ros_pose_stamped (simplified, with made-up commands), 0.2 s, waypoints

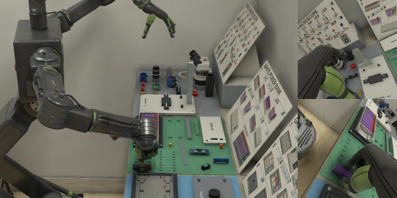R 349 -396 797, 1 0 -100, 19 98 0, 5, tips 15 32 124, 16 60 125, 6 44 71, -10 40 63, -21 39 57. L 490 67 1117, 0 0 -100, -100 0 0, 96, tips 15 12 123, 21 -106 124, 4 -106 125, -13 -107 122, -28 -104 102. Base. Camera 112 -1842 1743, 16 89 -43, 98 -17 1
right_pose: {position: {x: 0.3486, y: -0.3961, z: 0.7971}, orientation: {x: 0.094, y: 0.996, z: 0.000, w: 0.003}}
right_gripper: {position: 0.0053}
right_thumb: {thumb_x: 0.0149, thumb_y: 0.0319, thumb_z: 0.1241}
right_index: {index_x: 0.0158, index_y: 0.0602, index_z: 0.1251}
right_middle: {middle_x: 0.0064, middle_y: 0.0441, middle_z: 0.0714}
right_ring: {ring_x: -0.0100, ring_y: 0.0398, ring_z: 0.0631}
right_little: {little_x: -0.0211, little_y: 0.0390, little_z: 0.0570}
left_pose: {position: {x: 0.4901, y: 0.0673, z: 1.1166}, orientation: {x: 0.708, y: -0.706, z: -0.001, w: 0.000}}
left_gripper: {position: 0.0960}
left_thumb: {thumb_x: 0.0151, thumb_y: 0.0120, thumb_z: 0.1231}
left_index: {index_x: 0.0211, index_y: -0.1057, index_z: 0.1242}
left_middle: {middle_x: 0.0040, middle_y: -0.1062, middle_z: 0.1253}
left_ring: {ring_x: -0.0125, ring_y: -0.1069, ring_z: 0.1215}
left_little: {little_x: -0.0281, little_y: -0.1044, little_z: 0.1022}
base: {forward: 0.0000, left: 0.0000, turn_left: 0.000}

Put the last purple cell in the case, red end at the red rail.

right_pose: {position: {x: 0.3485, y: -0.3961, z: 0.7971}, orientation: {x: 0.094, y: 0.996, z: 0.000, w: 0.003}}
right_gripper: {position: 0.0000}
right_thumb: {thumb_x: 0.0158, thumb_y: 0.0431, thumb_z: 0.1212}
right_index: {index_x: 0.0173, index_y: 0.0508, index_z: 0.1218}
right_middle: {middle_x: 0.0064, middle_y: 0.0441, middle_z: 0.0684}
right_ring: {ring_x: -0.0101, ring_y: 0.0398, ring_z: 0.0610}
right_little: {little_x: -0.0202, little_y: 0.0399, little_z: 0.0549}
left_pose: {position: {x: 0.4901, y: 0.0673, z: 1.1166}, orientation: {x: 0.708, y: -0.707, z: -0.001, w: -0.001}}
base: {forward: 0.0000, left: 0.0001, turn_left: 0.000}
